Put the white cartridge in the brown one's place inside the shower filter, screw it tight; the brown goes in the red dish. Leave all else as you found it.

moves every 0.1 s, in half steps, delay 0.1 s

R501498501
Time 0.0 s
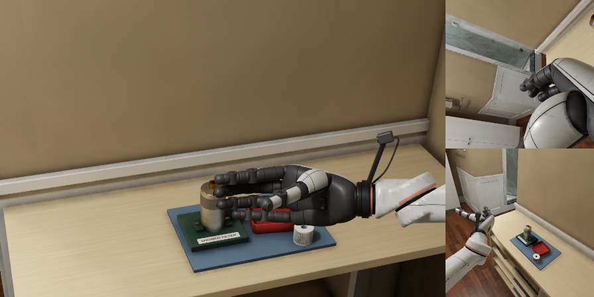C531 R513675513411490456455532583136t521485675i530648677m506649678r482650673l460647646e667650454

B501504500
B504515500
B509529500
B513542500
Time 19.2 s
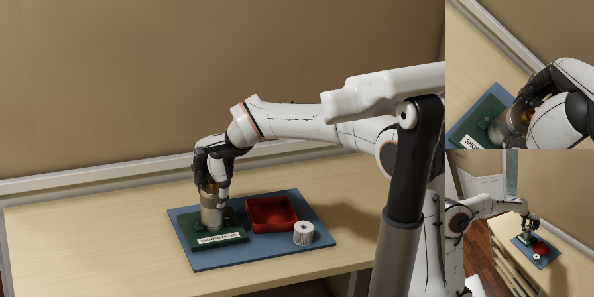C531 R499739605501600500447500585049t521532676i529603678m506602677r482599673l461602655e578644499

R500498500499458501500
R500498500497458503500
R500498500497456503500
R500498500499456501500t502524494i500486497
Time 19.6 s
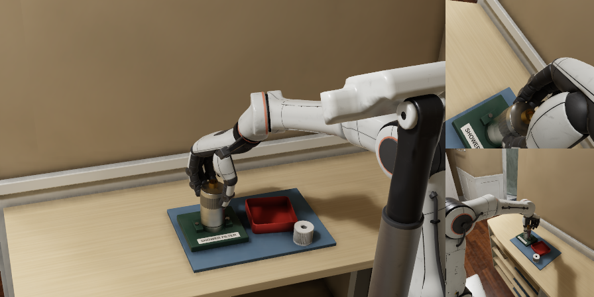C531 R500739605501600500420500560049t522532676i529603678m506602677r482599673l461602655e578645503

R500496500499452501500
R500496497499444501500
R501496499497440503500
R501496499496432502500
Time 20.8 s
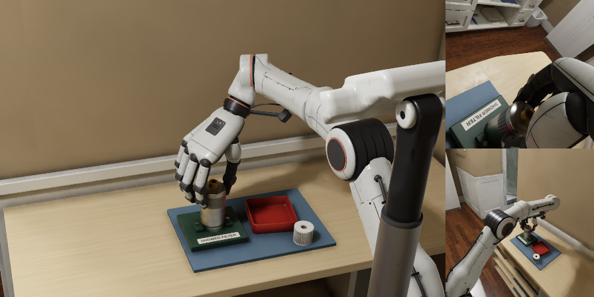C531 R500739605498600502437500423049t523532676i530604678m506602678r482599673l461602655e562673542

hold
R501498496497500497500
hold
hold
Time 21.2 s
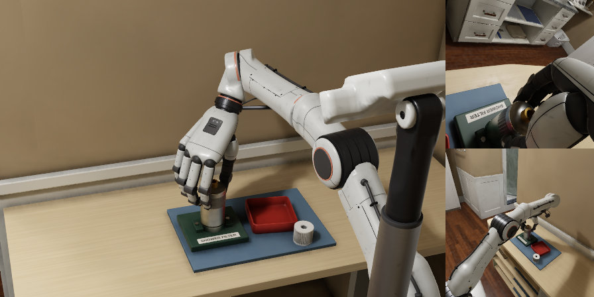C531 R500739606499600500445500416049t523533676i530604678m506602678r482599673l461602655e560676543

R503496497499500499500t499518496i499489498m500495498
R503496497499498499500t500505499i500497499m500499499
R503496497500502500500t500499500i500501500m500501500r500501500l500501500
R501496496500512500500t500499500i500501500m500501500r500502500l500502500
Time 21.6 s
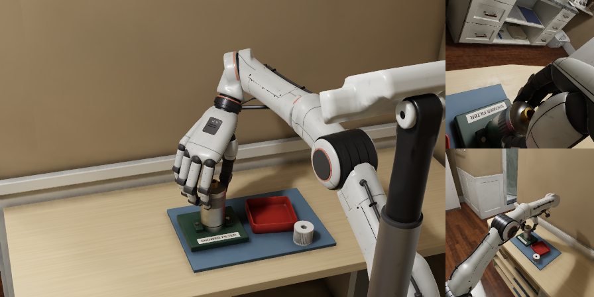C531 R500739605500600500445500417052t523531676i530605678m506603677r482599673l461602655e560676544

R501496496500536500500t500499500i500502500m500502500r500503500l500503500
R503498497500558500500t501499500i500502500m500503500r500503500l500503500
R504496496500570500500t501494500i500505500m500505500r500507500l500508500
R503498494501578501500t500493500i500503500r500508500l500509500
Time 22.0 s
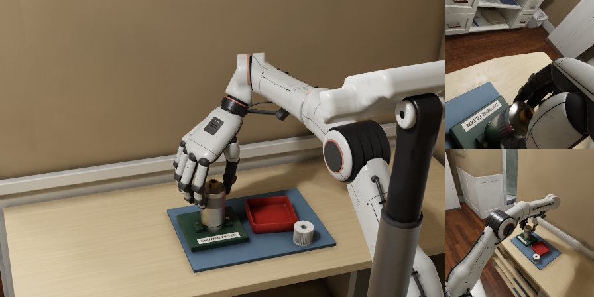C531 R500739605501600499418500442059t523527676i530608678m506607678r482604673l461607655e566665536

R501498496501584501500t499495500m500503500
R503496497503586503500t499499500
R503496497504584501500
R503496497504582501500t499501500
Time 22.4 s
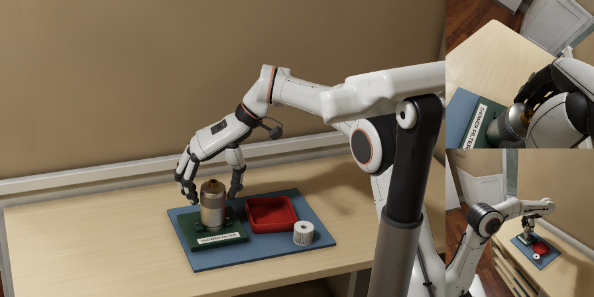C531 R499739605501600499400501501066t522523676i530610678m506610678r482610673l460613655e574652519

R500496497504570501500
R501498499504560501500
R503498497503556500500
R503498497503554500500
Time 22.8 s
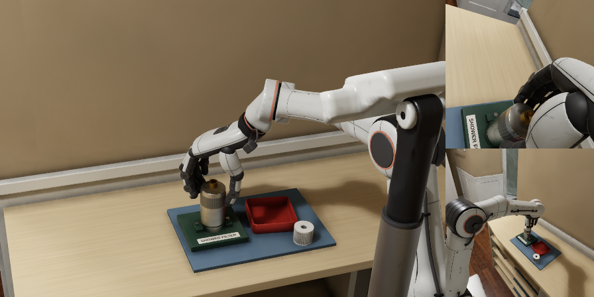C531 R499739605500600499412501548065t522523676i530610678m506610678r482610673l460613655e577646507

R500498497503548500500
R500498497501544499500
R501498499501542499500
R501496499503540500500
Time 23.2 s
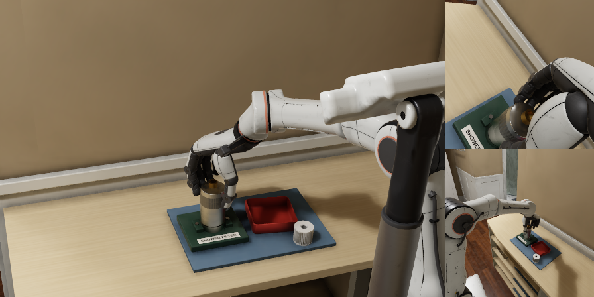C531 R499739605500600499434501575065t522523676i530610678m506610678r482610673l461613655e578645501

R501498499501542499500
R500498497501544499500
R500498500501544499500
R501498499501544499500
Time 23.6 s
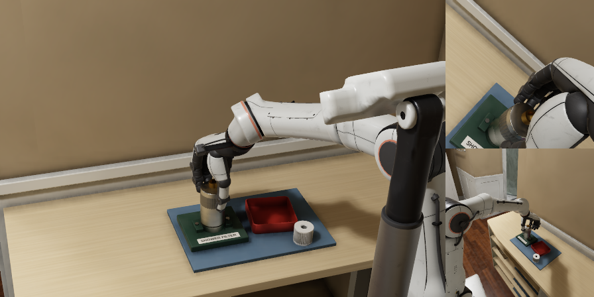C531 R499739605499600499465501594065t522523676i530610678m506610678r482610673l461613655e577644499

R503498500503546497500
R501498501503552497500
R501498501501566499500
R501500501500580497500
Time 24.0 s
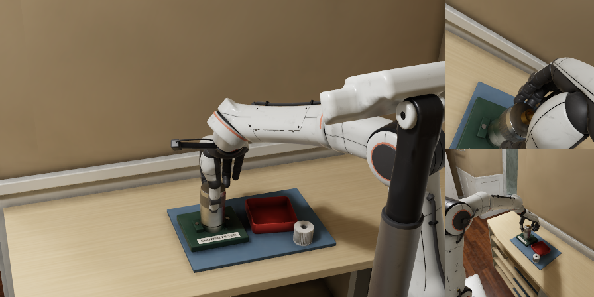C531 R499739605499600500502500600065t522523676i530610678m506610678r482610673l461613655e572646500

R501498501500586497500
R501500501500590497500
R503500500500590497500
R503500500500588497500
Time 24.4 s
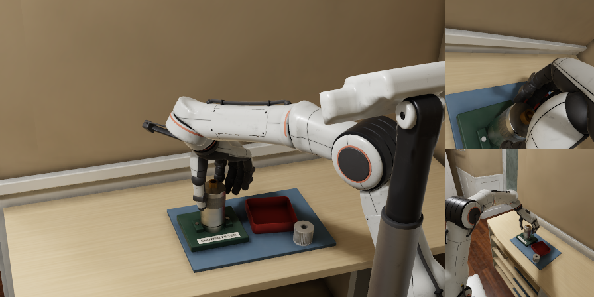C531 R499739605498600500563501578065t521523676i530610678m506610678r482610673l460613655e559653509

R503500500498586496500
R503502500498578496500
R504502498499572499500
R506500500499568499500
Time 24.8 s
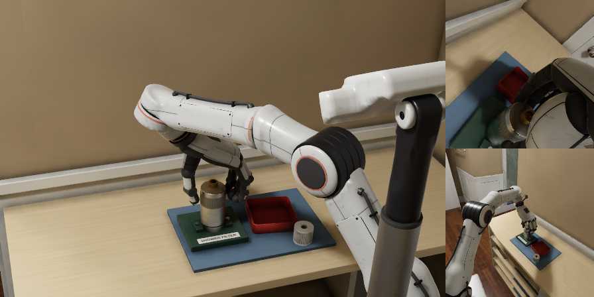C531 R499739605499600501598500522065t521523676i530610678m506610678r482610673l460613655e546666521

R504500498499540499500
R501502499499514499500
hold
hold
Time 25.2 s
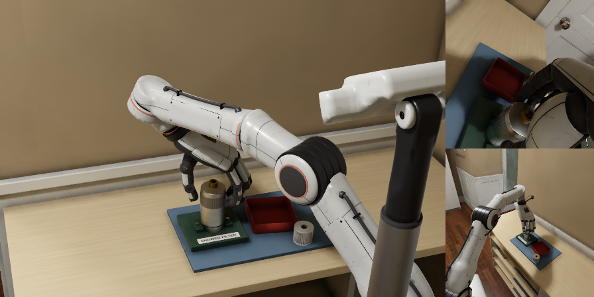C531 R499739605500600500599500510065t521523676i530610678m506610678r482610673l461613655e542672526

hold
hold
R503498500501498501500t500505500i500495500m500495500r500495500l500495500
R503500500501496501500t500510500i500490500m500489500l500490500
R503498497499494501500t500508499i499497500m500499500r500495500l500495500
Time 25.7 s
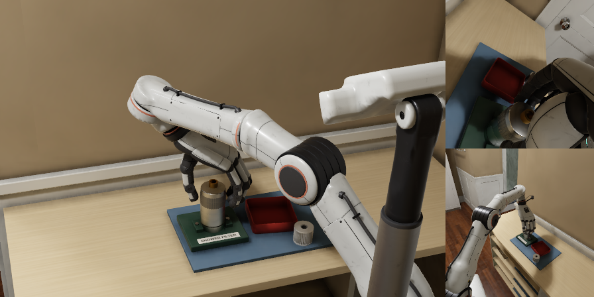C531 R499739606500600501599500511059t522526677i530606678m506607678r482607673l460610655e543672526

R503498497499488501500t500498500i499500500m500500501
R501498499500470500500t500507499i499495500m500497500r500493500l501496500
R501496499500452500500t501522496i500487498m500492498
R500496497501436501500t502534491i500482496m500490497
